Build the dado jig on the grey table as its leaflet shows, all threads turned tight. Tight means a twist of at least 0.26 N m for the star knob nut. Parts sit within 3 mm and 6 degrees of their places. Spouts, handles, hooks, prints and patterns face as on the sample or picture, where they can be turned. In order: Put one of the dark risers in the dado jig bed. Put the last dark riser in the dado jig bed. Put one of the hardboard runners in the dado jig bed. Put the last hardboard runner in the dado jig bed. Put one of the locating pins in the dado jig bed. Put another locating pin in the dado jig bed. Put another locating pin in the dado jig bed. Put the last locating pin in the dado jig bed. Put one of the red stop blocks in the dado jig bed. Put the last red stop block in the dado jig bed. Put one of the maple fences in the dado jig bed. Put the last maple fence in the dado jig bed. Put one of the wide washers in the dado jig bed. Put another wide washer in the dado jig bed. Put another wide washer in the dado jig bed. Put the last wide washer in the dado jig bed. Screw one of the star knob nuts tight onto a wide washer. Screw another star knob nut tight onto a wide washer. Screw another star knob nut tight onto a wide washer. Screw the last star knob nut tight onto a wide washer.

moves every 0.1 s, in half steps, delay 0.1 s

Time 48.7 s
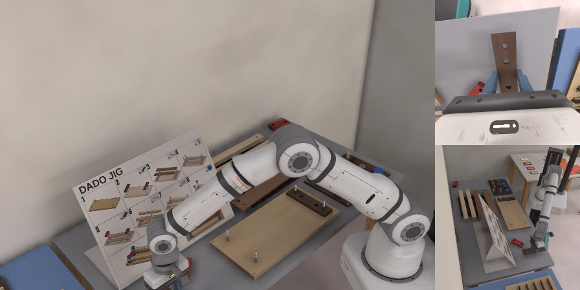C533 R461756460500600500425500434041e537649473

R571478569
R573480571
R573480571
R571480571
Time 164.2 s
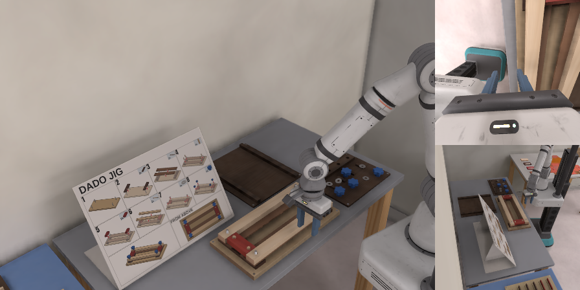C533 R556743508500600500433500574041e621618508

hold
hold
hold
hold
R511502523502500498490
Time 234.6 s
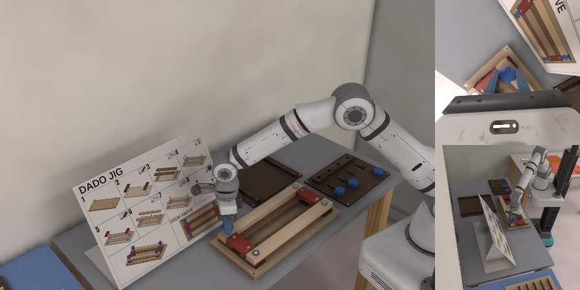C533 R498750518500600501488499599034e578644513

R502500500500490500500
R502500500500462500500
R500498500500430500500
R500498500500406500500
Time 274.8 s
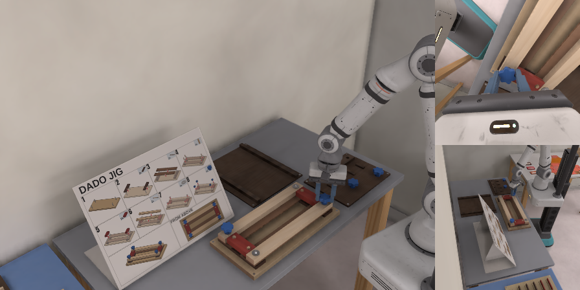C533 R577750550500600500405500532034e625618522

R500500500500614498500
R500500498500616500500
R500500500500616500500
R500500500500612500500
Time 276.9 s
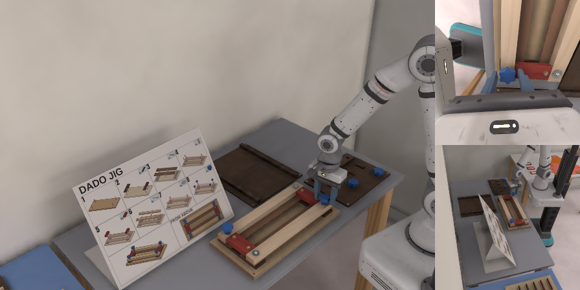C533 R577750550501600500417501555044e625618523

R500498500500386500500
R500500500500386500500
R500500500500386500500
R500500500500386500500
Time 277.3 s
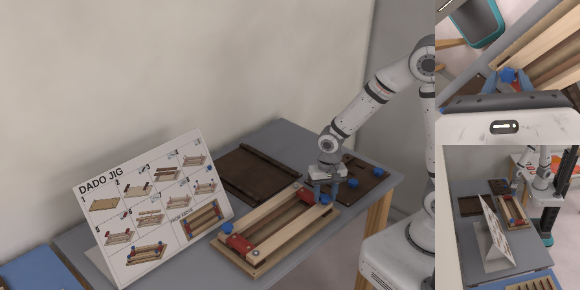C533 R577750550501600500403501476044e625618522

R500500500500388500500
R500500500500396500500
R500500500500410500500
R500500500500444500500
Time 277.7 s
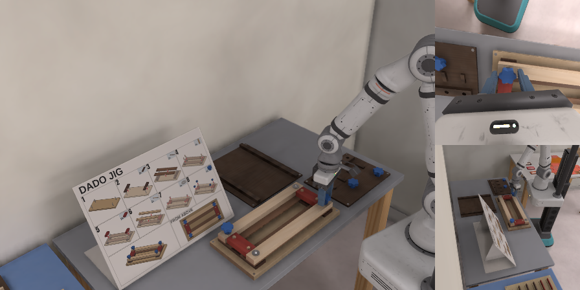C533 R577750550500600500450500413044e625618522

hold
hold
hold
R500498500500502500487
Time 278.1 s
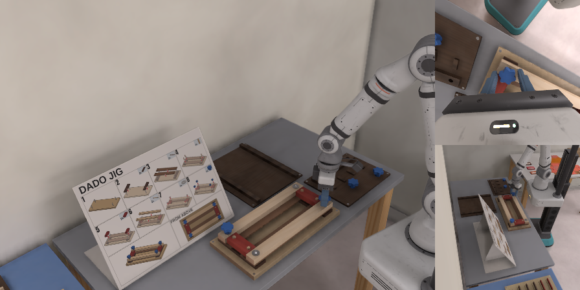C533 R577750550500600500473500404044e625618522

R500498500500508500500
R500500500500540500500
R500500500500574500500
R500500500500598500500
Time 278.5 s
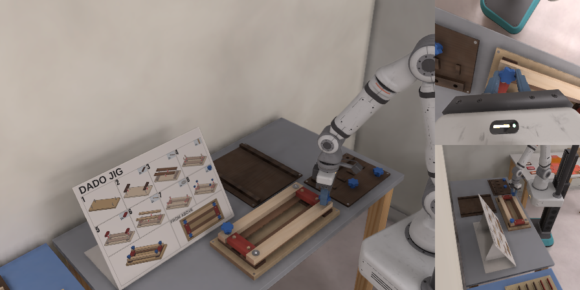C533 R577750550500600500455500411034e625618522

R500500500500610500500
R500500500500614500500
R500500500500614500500
R502500500500614500500
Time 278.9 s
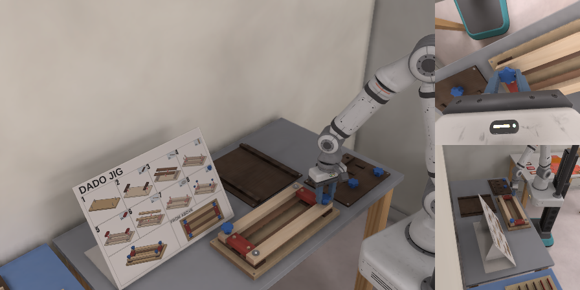C533 R577750550501600500405501469034e625618522

R502500500500614500500
R502500500500614500500
R502500500500614500500
R502500500500614500500
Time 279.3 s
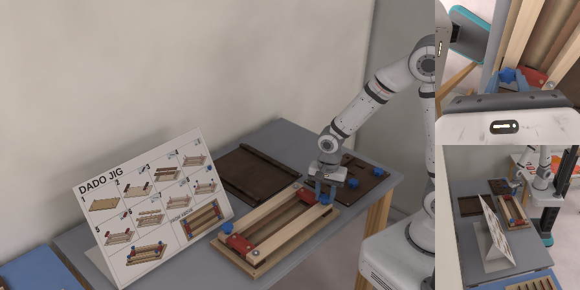C533 R577750550501600500413500550034e625618522

R502500500500614500500
R502500500500614500500
R502500500500610500500
R500500500500476500500
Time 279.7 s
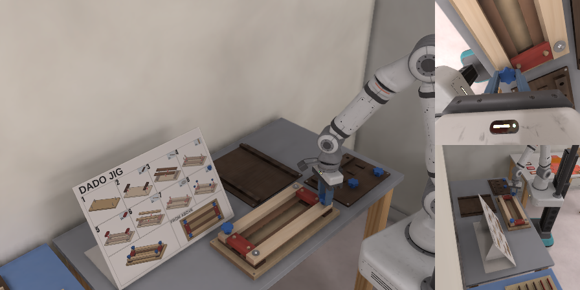C533 R577750550500600500477500597035e625618523

hold
hold
hold
hold
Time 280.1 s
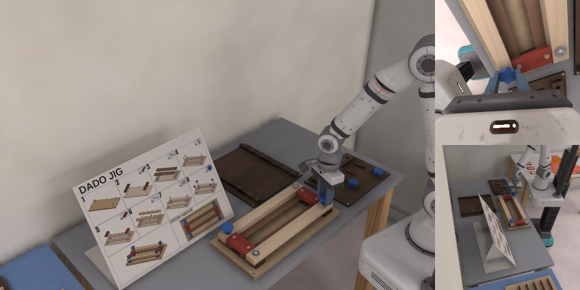C533 R577750550501600500459500591034e625618523

R498500500500512500500
R498500498500522500500
R498500500500518500500
hold
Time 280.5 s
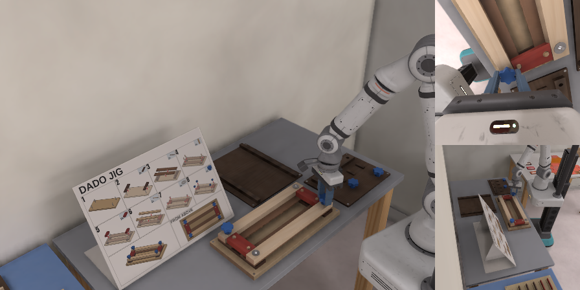C533 R576750549501600500466500594034e625618523

R500500500
hold
R500500500500504500512
hold
hold
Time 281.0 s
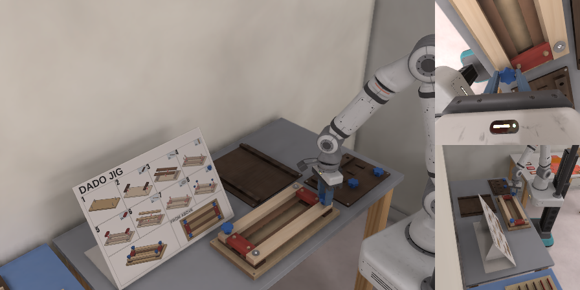C533 R576750549501600500468500595040e625618523

hold
R500496500
R500480500
R502462500500498500500
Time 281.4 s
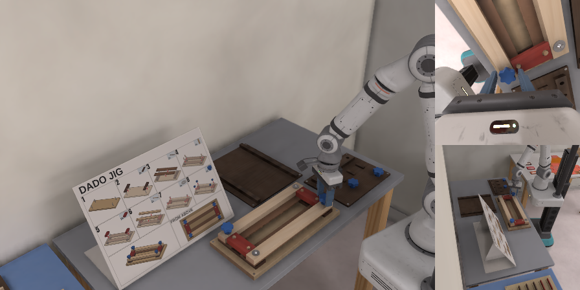C533 R576750550501600500469500595046e625618522

R512450509500488500500
R521450521500478500500
R530462533500470500500
R538478542500466500500
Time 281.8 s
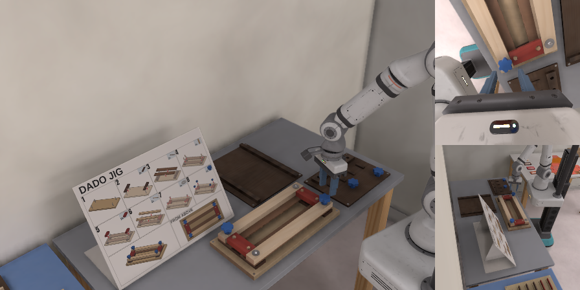C533 R579740552500600500459500591046e633615519

R540488544500464500500
R540494544500464500500
R540496544500464500500
R542498544500464498500
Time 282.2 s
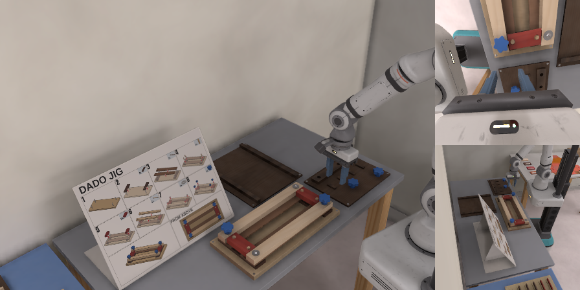C533 R588738562500600499436500577046e638615518

R542500544502462498500
R542502544502462500500
R540506544500464500500
R540510544500464500500
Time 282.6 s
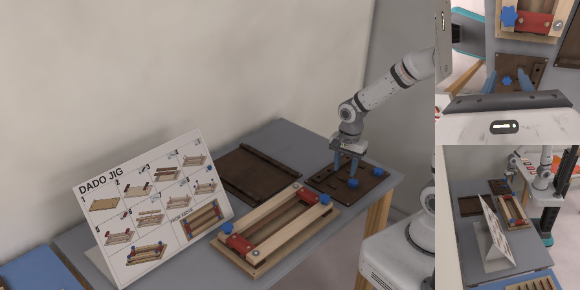C533 R597738571500600500418500557046e640615520

R540516544500464498500
R540524542502464498500
R536538538502464500500
R531550531500466500500
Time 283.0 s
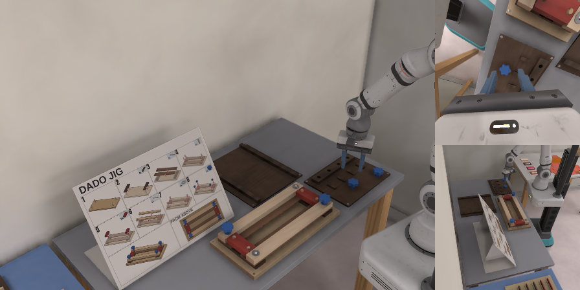C533 R605742580500600500406500533046e639616526

R519550521500470500500
R510544510502478498500
R504526502502488498500
R500508500500496500500
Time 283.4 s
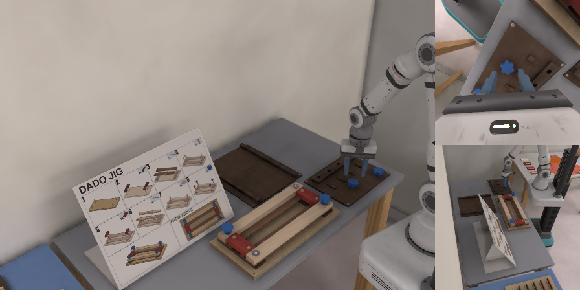C533 R608752584501600500401501515046e635618535

R500500500
hold
R500504498
R500522498
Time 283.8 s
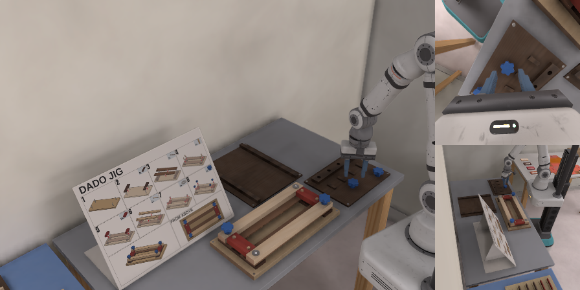C533 R608752584500600500401500514046e634619537

R500542498
R500546500
R500538500
R500520500
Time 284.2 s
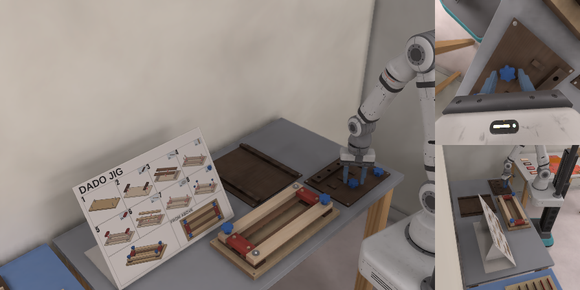C533 R608760584500600499401500514046e631621542

R500506500
hold
hold
R500500500500500500460
R500500500500500500460
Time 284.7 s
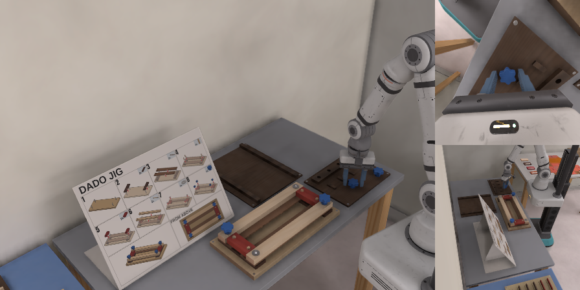C533 R608762584500600500401500514046e630622545

R500500500500500500460
R500500500500500500465
hold
hold
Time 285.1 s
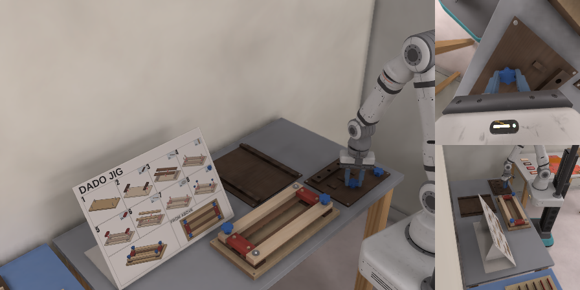C533 R608762584500600500401500514033e630622545

R496490500500496500500
R490472498500492500500
R472458493500482500500
R451456488500472500500
R435462485500466500500
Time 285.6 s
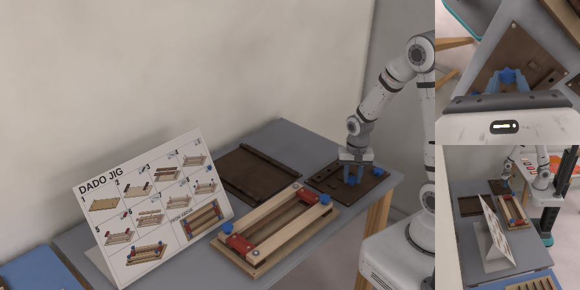C533 R606757583500600500400500507033e631620540

R429470483500464500500
R427474483500462500500
R427478483500464502500
R427480483500464502500
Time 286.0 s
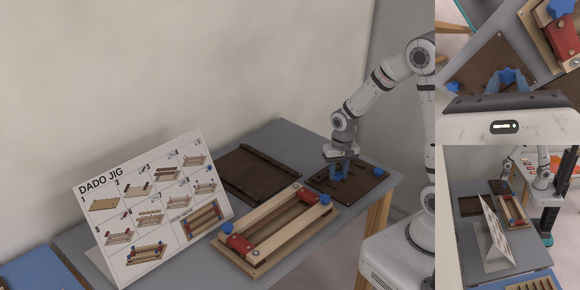C533 R591750580501600500402501481033e628619535

R427482483500464500500
R425482484500464500500
R427484485498464500500
R427486483498464500500
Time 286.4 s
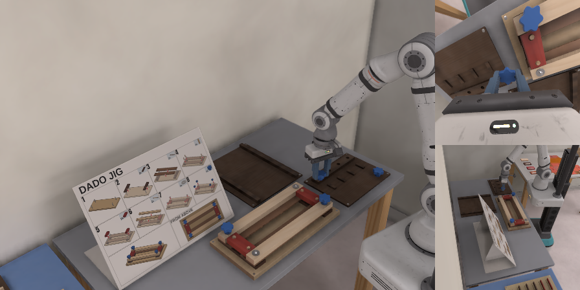C533 R575746576501600501410501456033e623620533

R427488483500462502500
R435496485500466502500
R451506488500474500500
R468510493500484500500
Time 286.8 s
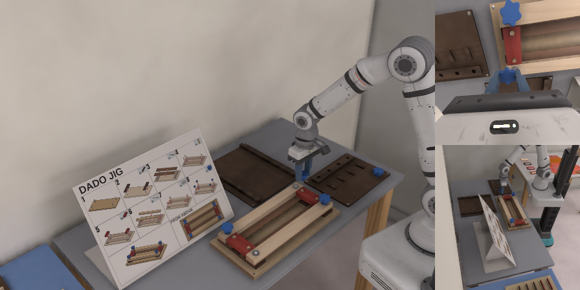C533 R562744573501600500423501436033e616623533

R484506497
hold
hold
hold
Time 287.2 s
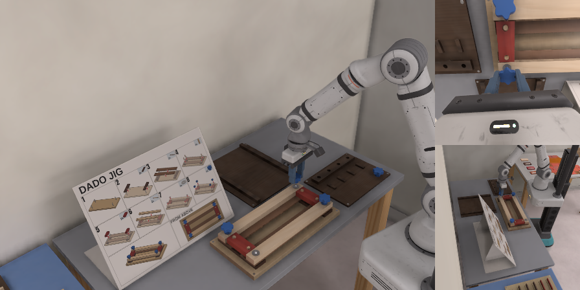C533 R556745571501600500430501429033e613624534

R502504500
R502508500
R502510500
R502510500
